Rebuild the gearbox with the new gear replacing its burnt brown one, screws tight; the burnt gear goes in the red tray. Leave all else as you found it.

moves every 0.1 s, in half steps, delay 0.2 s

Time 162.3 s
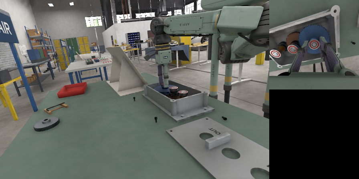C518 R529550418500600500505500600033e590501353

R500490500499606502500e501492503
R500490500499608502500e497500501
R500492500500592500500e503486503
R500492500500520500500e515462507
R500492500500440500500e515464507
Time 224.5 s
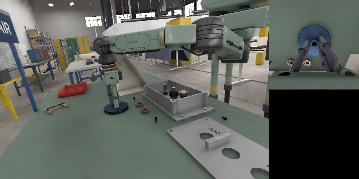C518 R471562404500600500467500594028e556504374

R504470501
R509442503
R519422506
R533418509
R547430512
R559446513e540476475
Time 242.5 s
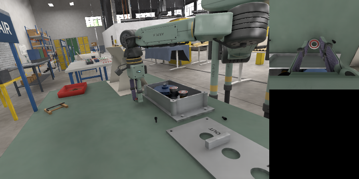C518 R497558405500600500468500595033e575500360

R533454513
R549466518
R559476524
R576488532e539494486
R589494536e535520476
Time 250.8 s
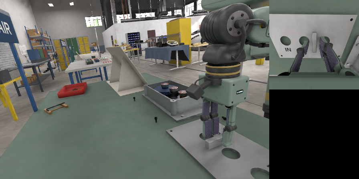C518 R544561329500600500467500594034e632512347

hold
R500500500500500500466
hold
hold
hold
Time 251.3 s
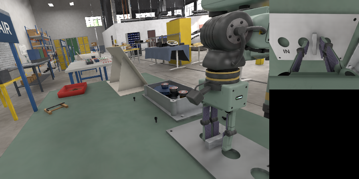C518 R544563329500600500467500594033e632513347

hold
hold
hold
hold
hold
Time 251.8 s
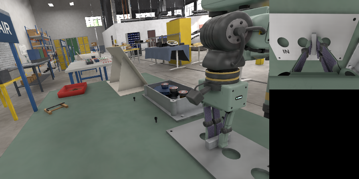C518 R544564329500600500467500594014e632513347

hold
R500474500
R500444500
R500412500
R499392502
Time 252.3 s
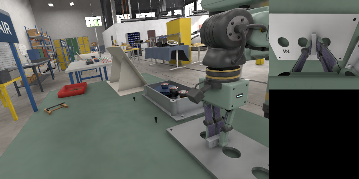C518 R544561329500600500467500594014e632512347

R497404516
R495430534
R491460564
R488482591
R486492605500502500500e494496500
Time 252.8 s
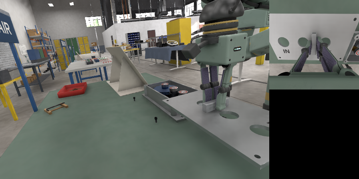C518 R543540332500600500467500594014e629501349

R485494607e487494500
R485496607
R485496607
R484494609
R485494607
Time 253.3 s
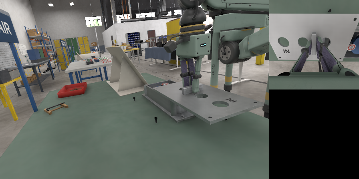C518 R539539363500600500467500594014e627498350

R484496609
R484496609
R483494606e444480511
R484494602e429506504
R488498587e434510503
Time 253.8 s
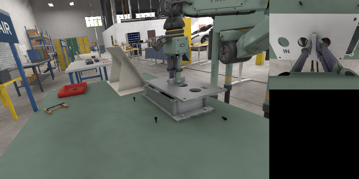C518 R535539389500600500467500594014e617491352

R490502566
R495510540
R499516515
R499514502
R500506500
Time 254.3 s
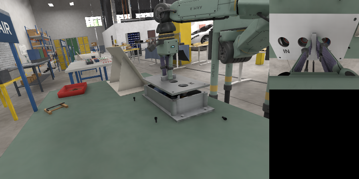C518 R532541410500600500468500595014e602491354

hold
hold
hold
R501496498496500499500
R501500498494500498500
R500500500
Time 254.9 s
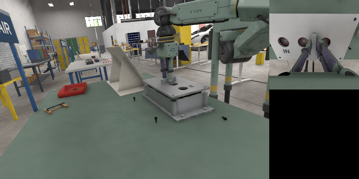C518 R532543410500600500468500595014e602492353

R500500500
hold
hold
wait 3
R501498503
R501500503
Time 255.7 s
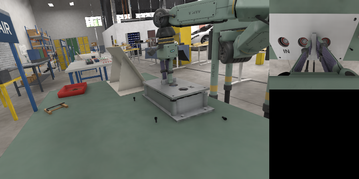C518 R532544410501600498468502595014e601492354

R499500502
R500498500
R502498501
R502498501
R500498500
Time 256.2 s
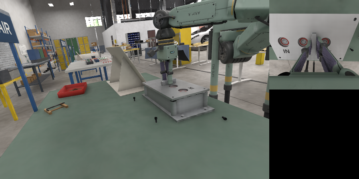C518 R532546410501600498468502595014e601492353

R500498500
R500500500
hold
R500498500
R502498501
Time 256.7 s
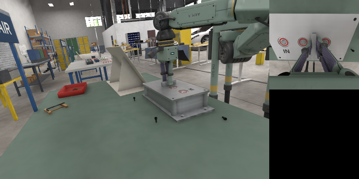C518 R532547410501600498468502595014e601492353

R502498501498500499500
hold
hold
R500504500500500500520
hold
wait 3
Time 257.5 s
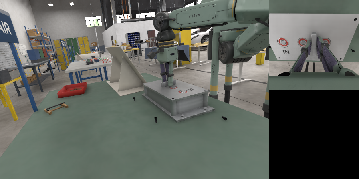C518 R532547410501600498468502595021e601493353

hold
hold
hold
R500472500498500499484
R497448495498498499500
R487448475500494500500
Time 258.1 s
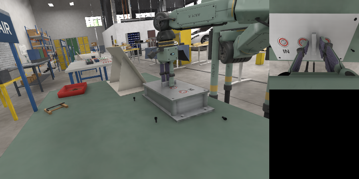C518 R532547410501600498468502595034e601493353

R474468447502488501500
R460486419502482501500
R452496399500478500500
R449500394500476500500
R447502394499474502500
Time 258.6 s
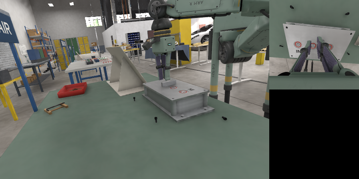C518 R525537397501600499458501591018e603490354

R455508409499472502500
R462516424499472502500
R472538444499474502500e487524494
R480562459497476501500
R488574479497480501500
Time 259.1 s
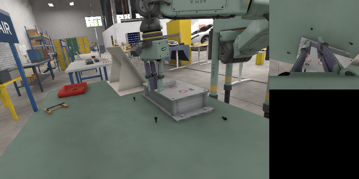C518 R514539373501600500438500579018e601493353

R496572494499486502500
R500556500499490502500
R500536500
R500518500
R499508502
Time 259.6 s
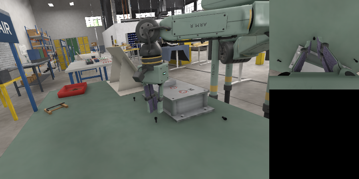C518 R511557368500600500426500567018e600501351

R500504500
hold
R500500500
hold
hold
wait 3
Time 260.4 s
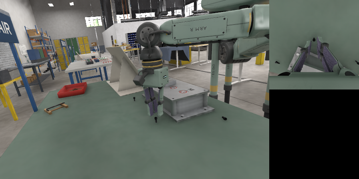C518 R511559368500600499426500567018e600502350

R500506500
R500512500
R500516500
R500514500
R500510500
R501508498
hold
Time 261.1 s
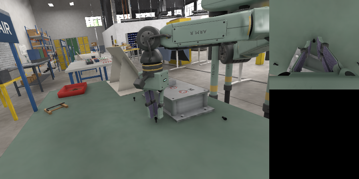C518 R511562368500600499426500567018e600503350

hold
R500500500500500500482
hold
hold
hold
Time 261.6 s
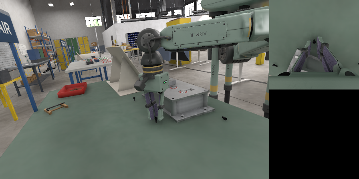C518 R511563367500600499426500567016e600503350

hold
hold
hold
hold
R500472500500484500500
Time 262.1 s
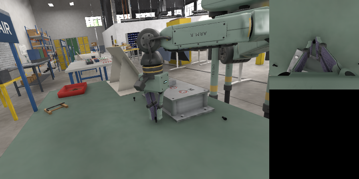C518 R511563367500600500426500567009e600503350

R502442501500464500500
R506420502500446500500
R507410504500430500500
R513416506501424498500e507468511
R520430509500422500500e513480506
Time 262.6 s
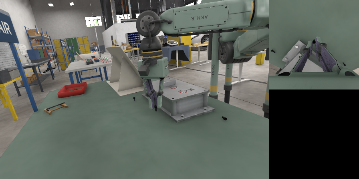C518 R512550368500600499409500540009e601497352

R532454511500422500500e525484502
R542470514501422498500e533494496
R549494517503422499500e541494497
R547516518502424501500
R530526512500432500500e531502496
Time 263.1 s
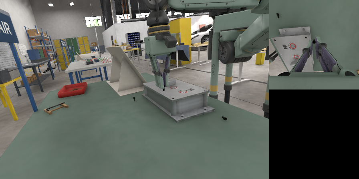C518 R520535371500600500405500468009e606490353

R515526505501440498500e508520490
R504520501503466499500
R502510501
R502502501500498500500
hold
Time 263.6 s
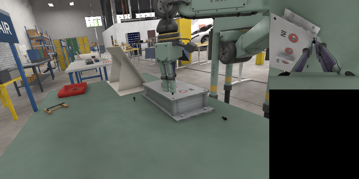C518 R526541373500600501432501427009e613491352

hold
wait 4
R498506499
R498512499
R500514500
R500512500
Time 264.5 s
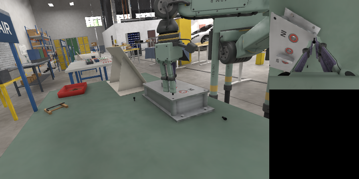C518 R526542373500600500432501427009e613491352

R500510500
R500508500
R500508500
R500506500
hold
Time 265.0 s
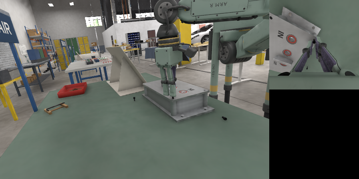C518 R526545373500600500432501427009e613493351

hold
hold
R500504500
R500508500
R500508500
R502506501498508499500
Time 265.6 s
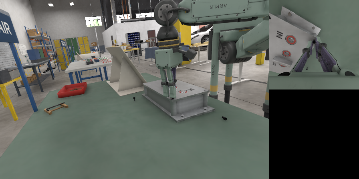C518 R526546373500600501432501427009e613493351

R504502501497550501500
R505500504499596502500
R506500502500616500500e495548484
R506500500501616498500
R506500500501620498500
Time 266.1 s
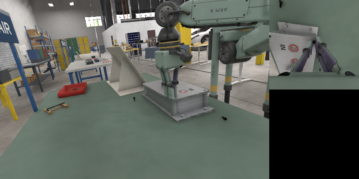C518 R527547373500600500406500467009e613497350

R507500498500618500500e505506497
R506500496500618500500
R506500496500618500500e508496501
R504500493500620500500e504498501
R503500492500620500500e508490503
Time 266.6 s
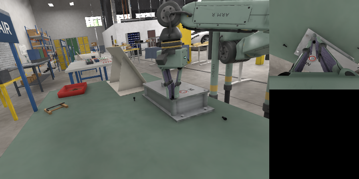C518 R528547373500600500421500562009e613504348

R501500492500618500500e502498501
R500500494500618500500e502498501
R498500493500616500500e500500500
R496500492499616502500e498504499
R496500494499620502500e500500500
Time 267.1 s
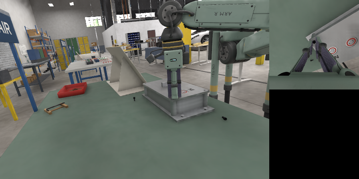C518 R529547371500600500532500595009e614503348

R495500496500620500500
R492500497498620499500e496496501
R492500497499618502500e495492503
R494500500499618502500e496500501
R493500502499620502500e494502500
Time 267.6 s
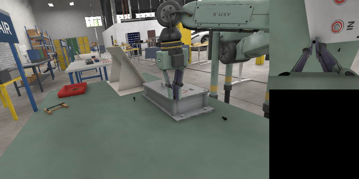C518 R527547370500600500599500512009e613504348

R495500503500618500500e492504499
R494500504500622500500e495492503
R496500505499618502500
R498500506499608502510
R499500504500568500509
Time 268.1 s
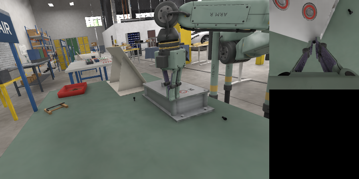C518 R526547371500600500553500415009e611503348

R499502502500526500500
hold
R500500500
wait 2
R501498498500450500500e507478504
R502498494500400500500
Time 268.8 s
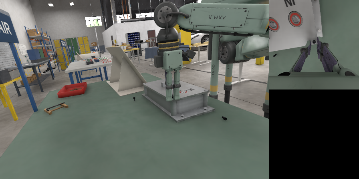C518 R526547372500600500514500401018e610507347

R504498495500384500500
R504500495500380500500
R506500496502380501500
R506500496502380501500
R507500498500380500500e511484506
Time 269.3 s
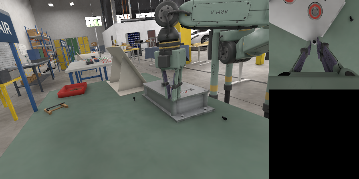C518 R526547371500600499574500433018e613499349

R506500500500384500500
R506500502500382500500e504502499
R507498504500380500500
R504500506500382500500e506498500
R503500505500382500500e503500499
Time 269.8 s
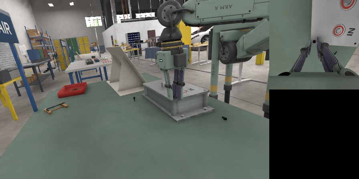C518 R528547370500600500587500549018e616494351

R503500505502382501500e501508496
R503500505500382500500e501496503
R500500506500382500500e498502499
R498500506500380500500e496502499
R496500505500380500500e494504498
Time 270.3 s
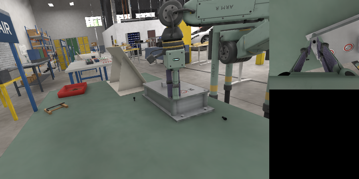C518 R529547372500600500506500600018e617494351

R496500505500382500500e495498503
R494500504500380500500e494502500
R495500503500382500500e492506497
R493500502502380501500e494500500
R494500500502380501500e494502500
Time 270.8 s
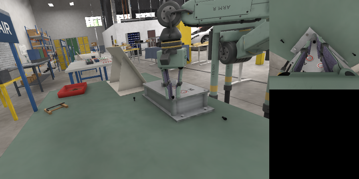C518 R528547373500600500413500549018e615494351

R494500498500382500500e493498502
R494500498500386500482
R496500499500430500500
R499500497500478500500
hold
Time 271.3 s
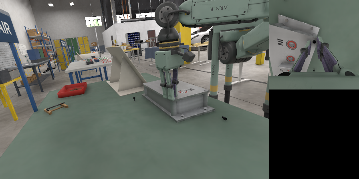C518 R526547373500600500425500434018e614493352

hold
R500500500500500500500
R502500501500508500500
R504500501500550500500
R506500502500594500500e495542484
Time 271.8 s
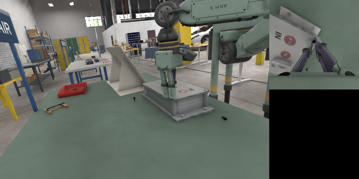C518 R526547373500600500432500427009e614491352

R506500502500614500500
R506500500500620500500
R507500498500618500500
R508500496500618500500e502518494
R506500496500618500500e505508497
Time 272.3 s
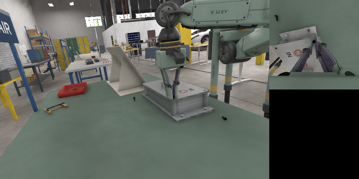C518 R527547374500600500400500500009e613500349

R504500495498618499500e503504499
R504500493498618499500e506498500
R503500492500620500500e503504499
R501500492500620500500e504496501
R499500491499620502500e502500501
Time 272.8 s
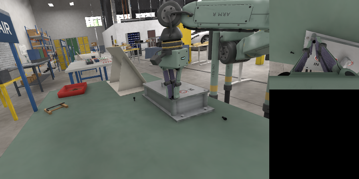C518 R529547373500600500456500590009e614503348

R498500493499616502500e501492503
R496498494500616500500
R496498494500620500500e497494501
R493498496499618502500e497494501
R492498497499616502500e494508498
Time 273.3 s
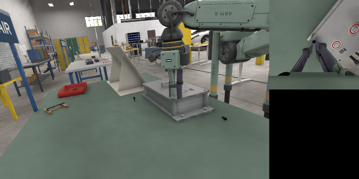C518 R529547371500600500553500585009e614504348

R492498499500620500500e496498501
R493498502500622500500e494502500
R493498502499618502500e497494501
R494498504499618502500e496498501
R496498505499620502500e494504500
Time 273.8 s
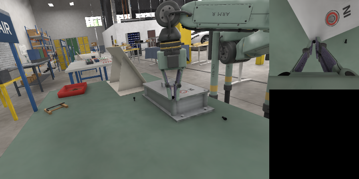C518 R527547370501600500597500477009e612504348

R496498505500618500500e493498502
R498498506500612500510
R499498504500568500509
hold
hold
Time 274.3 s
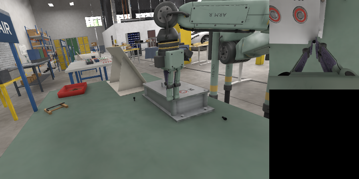C518 R526547371500600500534500406009e611504348

R502500501500500500500
hold
R500500500
hold
hold
